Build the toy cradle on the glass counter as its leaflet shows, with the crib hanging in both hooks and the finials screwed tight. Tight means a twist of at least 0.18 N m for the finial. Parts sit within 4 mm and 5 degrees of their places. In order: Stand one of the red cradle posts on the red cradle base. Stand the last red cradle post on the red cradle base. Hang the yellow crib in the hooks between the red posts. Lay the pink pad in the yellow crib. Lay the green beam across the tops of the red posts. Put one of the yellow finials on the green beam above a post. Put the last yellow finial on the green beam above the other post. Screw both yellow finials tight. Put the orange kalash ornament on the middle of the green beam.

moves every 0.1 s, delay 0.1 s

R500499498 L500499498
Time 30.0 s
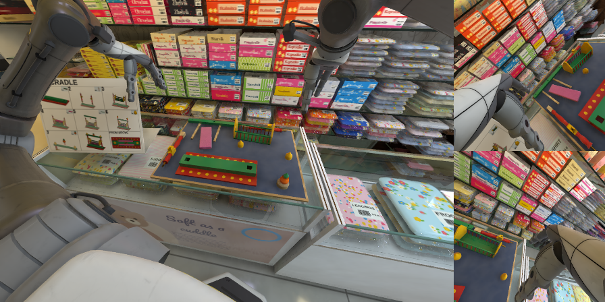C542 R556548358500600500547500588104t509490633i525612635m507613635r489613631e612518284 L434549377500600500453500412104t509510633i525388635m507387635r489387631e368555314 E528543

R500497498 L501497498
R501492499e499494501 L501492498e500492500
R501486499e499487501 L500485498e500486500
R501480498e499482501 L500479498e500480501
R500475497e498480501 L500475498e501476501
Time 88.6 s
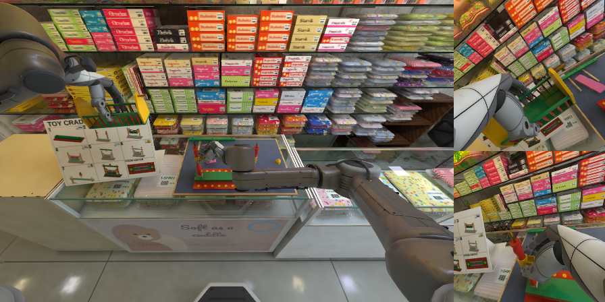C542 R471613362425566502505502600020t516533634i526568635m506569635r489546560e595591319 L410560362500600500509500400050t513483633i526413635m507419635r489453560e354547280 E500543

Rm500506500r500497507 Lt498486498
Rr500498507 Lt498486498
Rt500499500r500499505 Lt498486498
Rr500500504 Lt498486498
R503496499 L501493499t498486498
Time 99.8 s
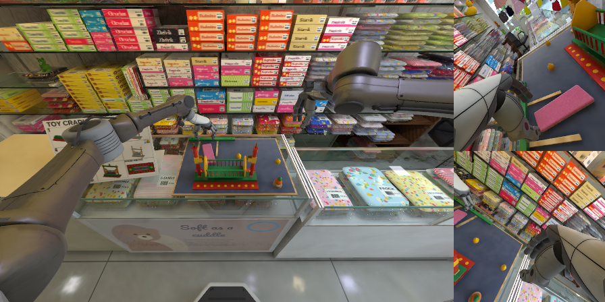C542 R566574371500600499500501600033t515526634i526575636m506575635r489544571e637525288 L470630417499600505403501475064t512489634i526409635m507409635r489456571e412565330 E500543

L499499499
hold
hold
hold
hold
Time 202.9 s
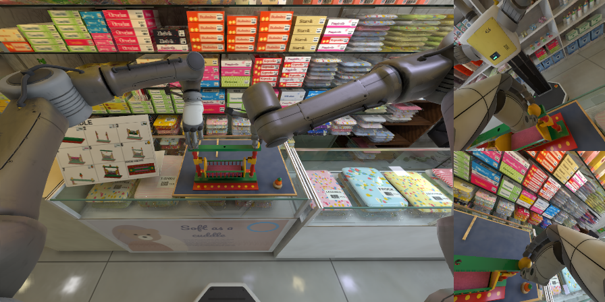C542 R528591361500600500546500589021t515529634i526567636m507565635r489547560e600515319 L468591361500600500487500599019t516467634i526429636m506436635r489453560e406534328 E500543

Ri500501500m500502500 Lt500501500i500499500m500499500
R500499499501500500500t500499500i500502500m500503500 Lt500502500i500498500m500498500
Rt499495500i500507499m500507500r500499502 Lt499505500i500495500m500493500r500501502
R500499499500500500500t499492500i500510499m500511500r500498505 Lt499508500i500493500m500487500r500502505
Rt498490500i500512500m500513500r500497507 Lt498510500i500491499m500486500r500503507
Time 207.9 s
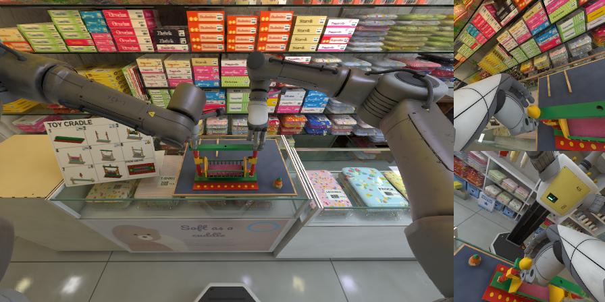C542 R528591361500600500485500401034t514525634i526576635m507576636r489543571e591535329 L468591361499600500544500410034t515474634i526424635m506424635r489457572e396514318 E500543

Rt501505500i500496500m500494500 Lt501495500i500505500m500505500
Ri500496500m500494500 Li500505500
Rt501504500i500495500m500494500 Lt501496500i500506500m500505500
Rt501504500i500496500m500494500 Lt501496500i500506500m500505500
Rt500499500i500495500m500499499 Lt500501500i500501500m500505500
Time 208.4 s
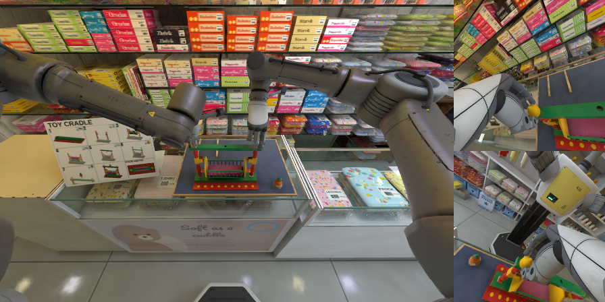C542 R528591361500600500485500401023t515530634i526570635m507569636r489543571e591535329 L468591361499600500544500410023t515469634i526431636m506431635r489457572e396514318 E500543

Ri500495500 Lm500505500
Ri500495500 Lm500505500
R500499499500504500500t501507499i500500499m500497500 L500500499500504499500t500498500i499502500m501500500
R499499499500511500500t501513498i499499499m500495499r500500498 L500500499500511499500t501492499i499504499m500501499r500500499e490501495
R499499499501520499500t502516496i499496498m500493498r500500497 L500500499500520500500t501489497i499506498m500502498r500500497
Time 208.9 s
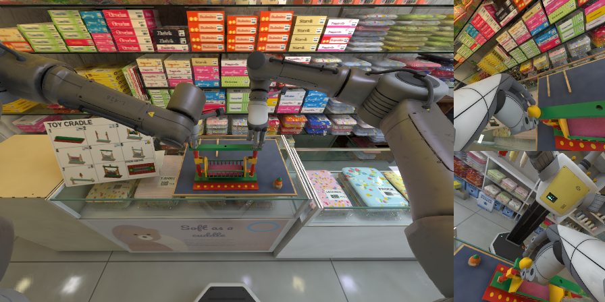C542 R528591361500600500480500402021t515530634i526567635m507567635r489543571e592535328 L468591361500600500540500408022t515471635i526431636m507435635r489457572e394514317 E500543

R500499498501528500500t501510498m500494498r500500497e519498492 L500500499500529500500t501492498i500505499
R500499498500533501500t501510497i499494498m500493497r500500497 L500500498500534499500t501492498i499506499m500503499r500500497
R500499499500535501500t501512497i499494498r500500497e525495487 L500499498500535499500t501491498i499507498m500503499r500500497
R500499499501535500500t501514496i499493498m499493497r500500497 L500499499500535499500t501489498m500504499r500500497
R501499499501535500500t501514496i499494498r500501497 L500499499500535499500t501487497i499508498r500500497
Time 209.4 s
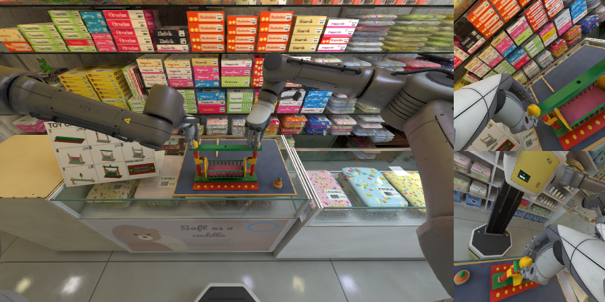C542 R528591361501600500430501428019t515531634i526567635m507566635r489543566e605532322 L468591362499600500484500401019t515469634i526432636m507436635r489457567e380518308 E500543

R501499499501535501500t501514496r500501497e525491482 L500499499500535499500t501486496i499508497m500504498r500499497e485498485
R501499498501535502500t501514496r500501497 L500499499499535499500t501486496r500499497
R501499499501535501500t501514496 L500499498499535499500t501487496r500499497
R501499499500535501500t501514496r500501498e516483482 L500499499500534499500t501487496
R500499499501535501500t501513496 L500499500500534499500t501487497r500499498
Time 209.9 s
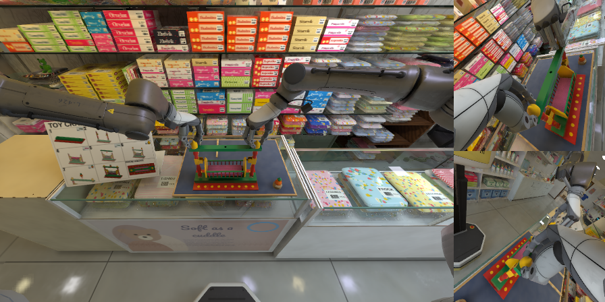C542 R528591361502600500401502486019t515532634i526567635m506566635r489545561e617524311 L468592361499600500426499433018t516468634i526432635m507437634r489455562e376514302 E500543

R500499499501535500500t501513496r500502499 L500499500500535499500t501487497
R501499499501535500500t501513496 L501499499500535499500t501487497r500498499
R500499499502535501500t501513496 L501499498499535500500t501487496
R500499498502535501500t500513496 L501499497499535500500t500487496i498509498
R500499498501535500500t500513497i498493498 L501499497499535500500t500488497e514524522
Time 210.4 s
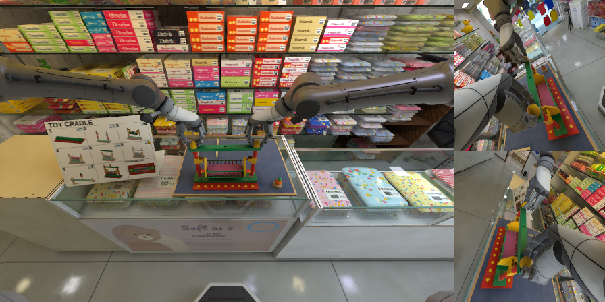C542 R528591362501600499414502551018t516532634i526567635m506566635r489547560e621515304 L468591362500600501400500492017t516467634i526431635m507436634r489453560e379520308 E500543

R500499498501535500500t500513497 L501498498499536500500t500488497
R500499499502535501500t500513497 L500498498499536500500t500488497
R500499499501535501500t500513496e490507512 L500499498499535500500t500488497i499510497e526515524
R500499499501535500500t500513496m501493497 L500499498499535501500t500488497
R500499499501535499500t500513496 L499499498499535501500t500488497
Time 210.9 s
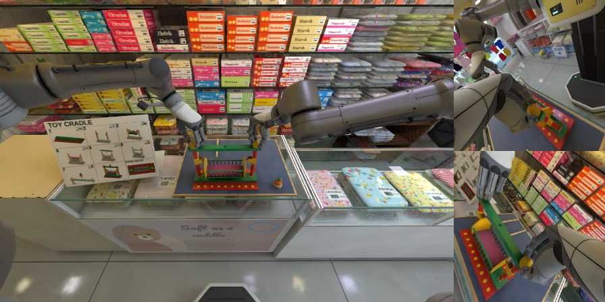C542 R528591362500600500464500593018t516532634i526567635m506567635r489547560e618519308 L468591361501600501417501556017t516467634i526431636m507436634r489453560e389529318 E500543

R500499499500535500500t500513497e474496520 L499499498499535501500t500488497e532509520
R500499499500535500500t500513497 L499499499500535501500t500493498i498508498m500503500
R501499498500534499500t500513497 L499499498500535501500t500493498
R501499498500531499500t500513496 L499499498500531501500t500493498m500503499e527505513
R500499499501524499500t500513496m499493497 L498499499500523501500t500491497
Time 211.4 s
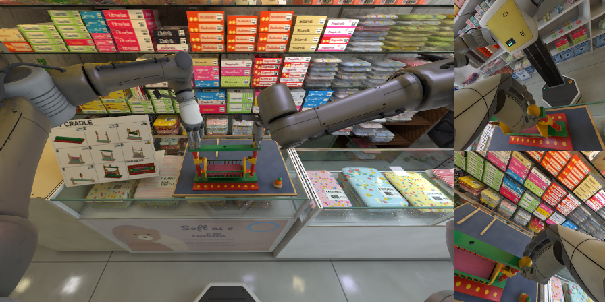C542 R528591361499600500528500596019t515531634i526567635m507566635r489547560e604517318 L468591361501600500469501595018t516468634i525431636m507436635r489453560e403532327 E500543

R500499498500515498500t500507498i499497499m499497499 L499499499500514501500t500495499i500504499m500501499
R501499498500506499500t500501500i500501500m500501500 L499499498500506501500t500499500i500499500m500500501
Rt500501500 Lt500500501m500499500
Rt500500499i500501500m501502500 Lt500500499i500499500m500499500
R500500499t500500499i500501500 Lt500500499i500499500m500499500
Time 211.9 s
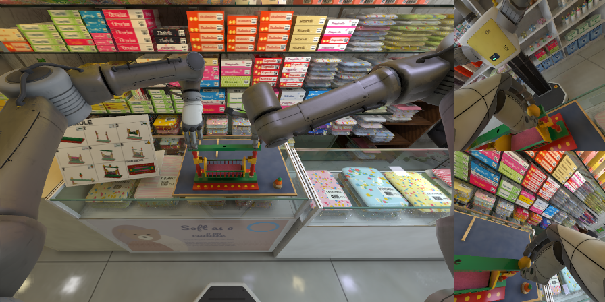C542 R528591361500600500546499589022t515530634i526569635m507566635r489547560e600516320 L468591361501600499487501599021t515470635i526430636m507435636r489453560e406533328 E500543

Rt500499500i500501500m500502500 Lt500501500i500498500m500498500
Rt499496500i500505500m500505500 Lt499505500i500495500m500494500
Rt499492500i500508500m500510500r500498505 Lt499507500i500493499m500488499r500502505
Rt499491500i500510500m500512501 Lt499509500i500492500m500487500
Ri500508500m499510501r500499506 Lt499508500i500492500m500490500r500501506
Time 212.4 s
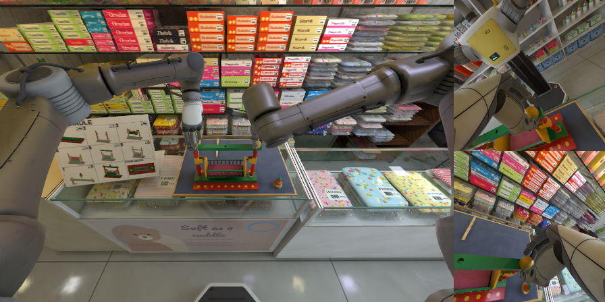C542 R528591361500600500546500589036t514523634i526576635m508575635r489545563e600516320 L468591361500600499487501599035t514475634i526424636m507425635r489455563e406533328 E500543

Ri500505500r500499506 Lt499505500i500495500r500501506
Rr500499505 Lt500502500
Rr500499503 L500499499r500501503
Rr500499502
R500499499500495500500e503498498 L500498499501495500500
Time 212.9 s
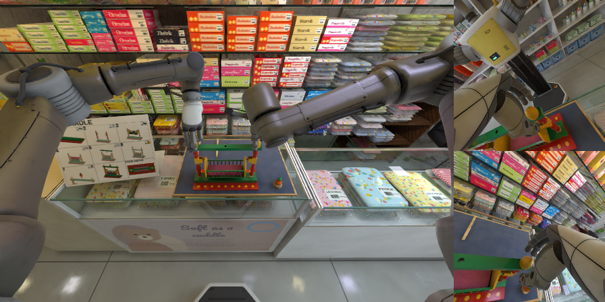C542 R528591361500600500546500589047t513519634i526582635m507583636r489544570e600516320 L468591361500600499487501599048t513481634i526417636m507418635r489456571e406533328 E500543

R500498499500486500500 L500498498501486500500
R499496498500475500500 L500497498500474500500
R500496498500463500500 L500496499500463500500e476495488
R500495498500456500500 L500495499500457500500e471489483
R500495498500455500500 L500494498500455499500e467489479
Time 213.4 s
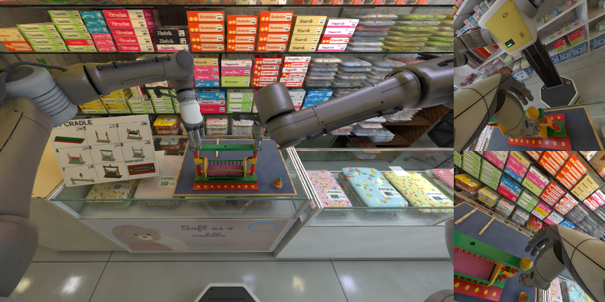C542 R528590361501600500502500600047t513519634i526582635m507583636r489543571e613517312 L468590361499600500444499583048t513481634i526417636m507418635r489456571e395529322 E500543

R500496498499454501500 L500495499500454499500e467488476
R500497499499454501500 L499498499500454499500e469485474
R501498499500456501500 L499499499501456499500
R501499499500459501500 L499499499501459499500
R500498500499462502500 L499500499501461499500
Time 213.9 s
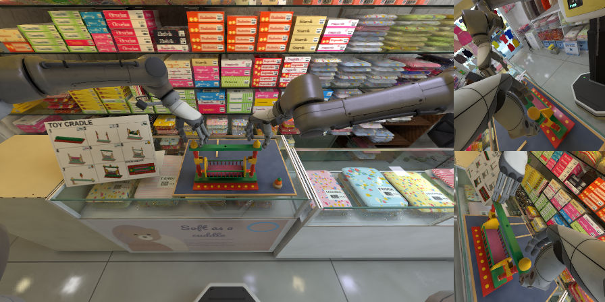C542 R528589361503600500426502567047t513519634i526582635m507583636r489543571e621515304 L468589362499600500401499514048t513481634i526417636m507418635r489456571e380520309 E500543

R500498501499464501500e495505508 L499500500501463499500e493474481
R499498500500465501500 L499499500501465500500e502466484
R500499498499466501500 L500499499501466500500
R500499497499466500500 L501499497501467500500
R499499497499466500500 L501499497501468500500e491512499
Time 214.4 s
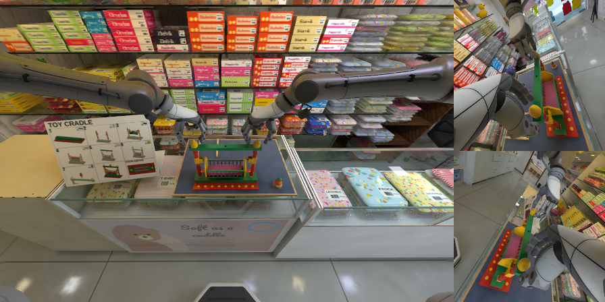C542 R528589362501600501400501507047t513519634i526582635m507583636r489543571e619521309 L468589362499600499415498448048t513481634i526417636m507418635r489456571e379506301 E500543

R498499498499463500500 L499500498501464500500
R498499499499458499500 L498500499501458499500
R499501498499455499500 L500501499502455499500
R500503498498455499500e461516528 L501502499501454501500
R501503498498454499500 L501503499501454501500
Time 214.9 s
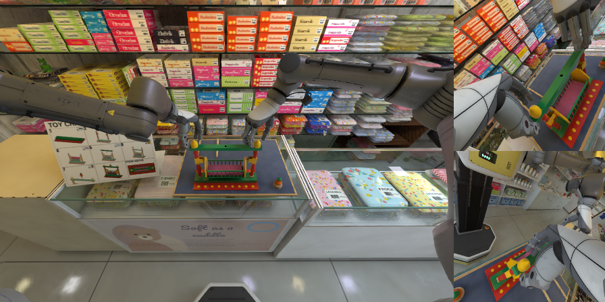C542 R528589361500600501423501436047t513519634i526582635m507583636r489543571e606532322 L468590362501600499474499403048t513481634i526417636m507418635r489456571e382513307 E500543

R501503498499454499500t500501500m500499500e458506522 L501503499501455501500t500499500i500501500
R500503498499461499500t501504500i500496500m500495500e462499517 L500503498500461502500t501495500i500505500m500504500
R499501498500471499500t501505500i500495500m500494500 L500501498500471502500i500506500m500505500
R499500497500482499500i500495500m500495500 L500500498500483502500t501495500i500505500m500505500
Rt500501500i499500500m500499500 Lt500498500i500502500m500501500
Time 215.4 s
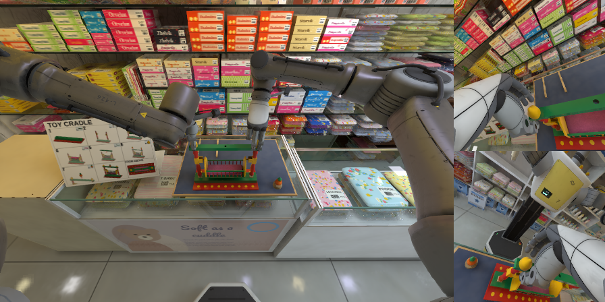C542 R528591361500600500482500402039t514523634i526578635m507577636r489543571e591533328 L468591362501600500541499409039t514477634i526422636m507422635r489456571e396511316 E500543

Rt500504500i499498500m500497499r500500499 L501499498500499501500t500494499i500504499m500502499r500500499
Rt500501500i500498500m500499500r500501500 Lt500499500i500501500m500501500r500500501
Rt500501500i500499500m500499500 L500500499t500498500i500502500
Rt500506499i500497499m500496499r500500499 Lt500501500i500500501r500500501
Rt500502500i500498500m500498500r500499500 Lt500497500i500504500m500503500
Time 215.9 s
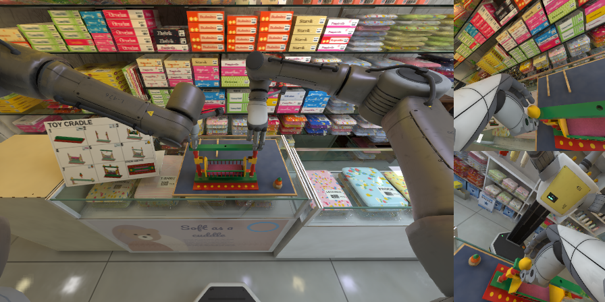C542 R528591361500600500485500401034t514525634i525576635m507575635r489544571e590533329 L468591362500600500544500410033t515473634i526426635m507424635r489456572e396511317 E500543

Rt500503500i500496500m500496500 Lt501496500i500506500m500505500
Rt500502501m500496501r500500501 Li500507499
Rt500503500i500496500m500495500 Lt501496500i500506500m500505500
Rt501504500i500496500m500495500 Lt500501500i500501500m500505500
Rt501505500m500495500 Lm500505500
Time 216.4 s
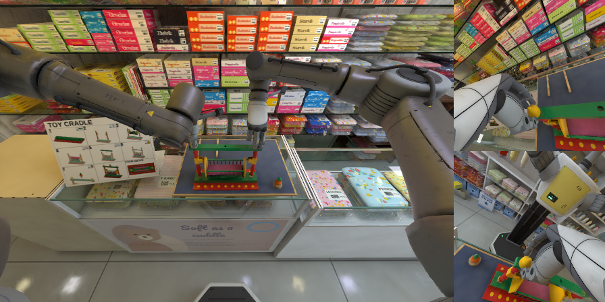C542 R528591361501600500485500401023t515530634i525570635m507569636r489543572e590533329 L468591362500600500544500410023t515471634i526432636m507430635r489456572e396511317 E500543

Rt500499500i500496500m500500499 Lm500505500
Rt500503499i500499500m500498499 Lm500505500
Rt501509498i500498499m500496498r500500498 Lm500505500
Rt501512497i500498499m500495498r500500497 Lt500498500i500501500m500500499
Rt501509498m500496499r500500497 Lt501493499i499504499m500501499r500500499
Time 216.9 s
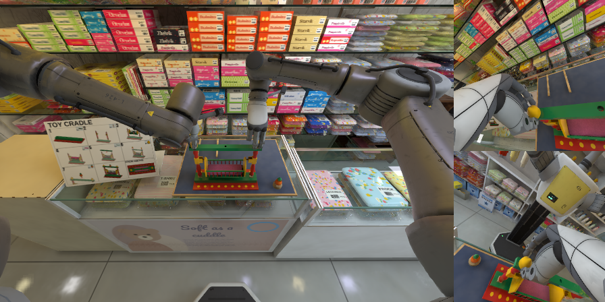C542 R528591361501600500485500401020t515531634i526569635m507567635r489543570e590533329 L468591362500600500544500410022t515473634i526432636m507437636r489456572e396511317 E500543

Rt501509498i499496499m500495499r500500497 Lt501492499m500502499r500500497
R500500499500506500500t501509498i499495499m500495498r500500497 L501499498500505500500m500503499r500500497
R500500499500513500500t501510498r500500497 L501499498501513500500t500492498i500505498m500504498r500500497e490501495
R501500499500522500500t501511497m500495498r500500497 L501500499501522500500t500491497r500500497
R501500499500530500500t501512497i499495499m500494498r500501497 L501500499500530500500t501489497i499506498m500504498r500500497
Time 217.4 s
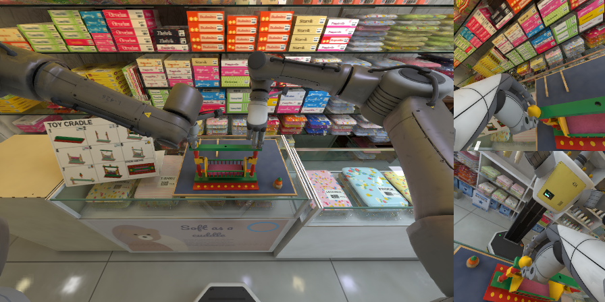C542 R528591361501600500471500404019t515532634i526568635m507566635r489543565e594533327 L468591361500600500531500405019t515470634i526433635m507437635r489456568e392512314 E500543

R500500499500534501500t501514496i499494498r500501497e525495487 L500499499500534499500t501488497i499507498m500504498r500500497
R500500498501535501500t501513496r500501497 L500499499500535499500t501487497i498508498m500505498r500499497
R501499498501535501500t501513496r500501498 L500499498500535499500t501487497r500499497e476505482
R501500499500535501500t501513496r500501499 L500499499500535499500t500487497r500499497
R501500499500536501500t501513496r500502499 L500499499500536499500t500487497
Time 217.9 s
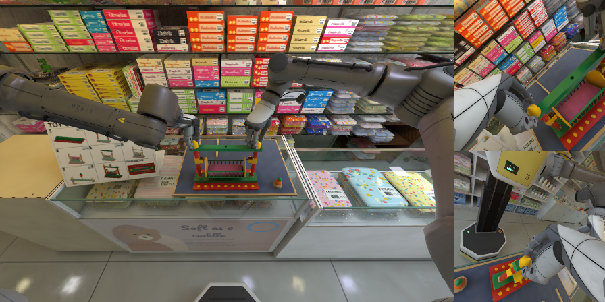C542 R528591361501600500419501441019t516532634i526569635m507566635r489545561e609529319 L468591361499600500468500405018t515469634i525433635m507437634r489455563e379515305 E500543

R501499499500535501500t501513497e522488481 L500500499499535499500t500487497r500499498
R501499499501535501500t501513497 L500500499499535499500t500487497e502486494
R500500499501535501500t501513497 L499499499500535499500t500487497r500499499
R500500499501534501500t501513496 L500499499500533499500t500487497i499508498e510489504
R501500499501533500500t501513496i498493498 L500499500500532500500t500487497e504509510
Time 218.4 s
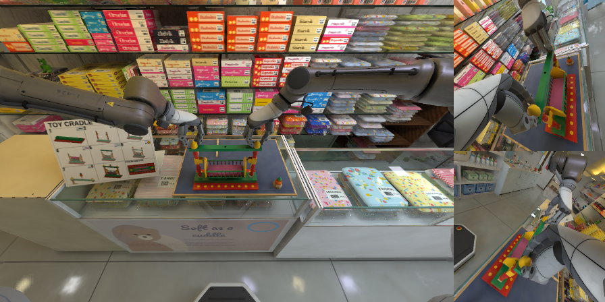C542 R528591362501600499400501503019t516533634i526569635m507566635r489547560e618519309 L468591362499600500416500446018t515469634i525433635m507438634r489454560e378509302 E500543

R501500499501533500500t501513496 L500500499500533500500t500487497
R499500499501534500500t501513497 L500500498499534500500t500488496
R499500498501534500500t501513497i499493498 L501499498499535500500t500488496
R500500497501535501500t501513497 L501499498499536500500t500488496
R500500498501535501500t501513496 L501499498499536500500t500488497e518522523
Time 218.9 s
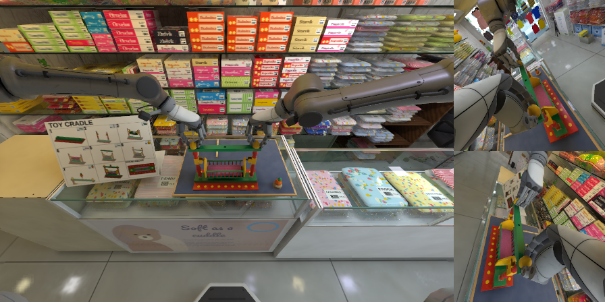C542 R528591362502600499422502562019t516533634i525569635m507566635r489547560e620513304 L468592362500600501400500506018t515469634i526433636m507438634r489454560e381522310 E500543

R501500499501535501500t501513496 L501499498499535500500t500488497m499504499
R500500499501536500500t501513496 L500499498499535501500t500487497
R499500499501535499500t501513496 L499499499500535501500t500487497e529512523
R499500499501535499500t501513496e479499518 L499499499500535501500t500488496
R500500499501535499500t501512497 L499499498500535502500t500488496
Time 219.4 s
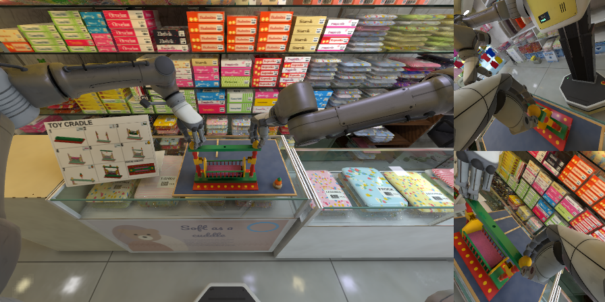C542 R528591362500600499477501597018t516533634i526569635m507566635r489547560e615516310 L468591361501600501426501567018t515469634i526432636m506438635r489454560e392529320 E500543

R500500499501535499500t501512497 L499499499500535502500t499488497
R500499498501535499500t501512497e467493520 L499499499500535502500t499488497i499509497e532504517
R500499499500531499500t501513496 L499499499500530501500t499493498i499507497m501501499e529497513
R500500499500524499500t501512497 L499499499500523501500t499493498i499506498
R500500498500514498500t500506498i499497499m500498499 L499499498500514501500t499496499i499503499
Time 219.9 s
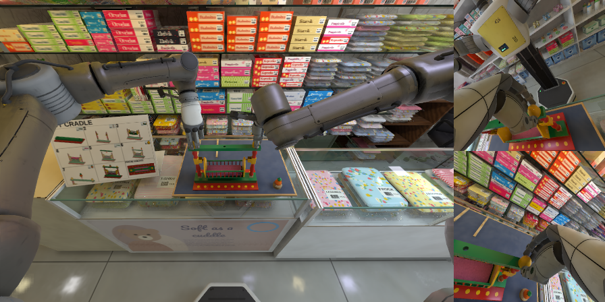C542 R528591362499600500538500593018t516533634i526569635m507565635r489547560e601513318 L468591361501600500478500597018t515469634i526432635m506438635r489454560e405530327 E500543

R500499498500506499500t500499500i500501500m500501500 L498499498500506501500t500499500i500500501m499500500
Lt500500499i500499500
Ri500501500m500501500 Lt500501500m499499500
R500500499t500499500i500501500m500501500 Li500499500
Ri500502500m500502500 Lt500501500i500498500m500498500
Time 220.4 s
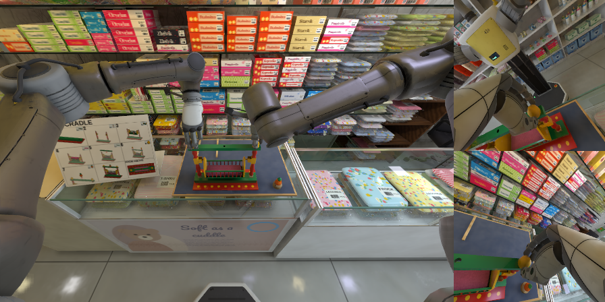C542 R528591361500600500546500589022t515531634i526570635m507567635r489547560e599512319 L468591361500600500487500599022t515471634i526431636m505437635r489454560e406531328 E500543

Rt499495500i500505500m500506500r500499501 L500499499t499504500i500494500m501493500r500501501
Rt499492500i500508500m500511500r500498505 Lt499507500i500492500m501485500r500502505
Rt498490500i500511500m500513500r500497507 Lt498510500i500490500m501483500r500502508
Ri500507500r500498507 L500499498t499508500i500492499r500502507
Rr500499505 Lt499504500m500495500r500501505
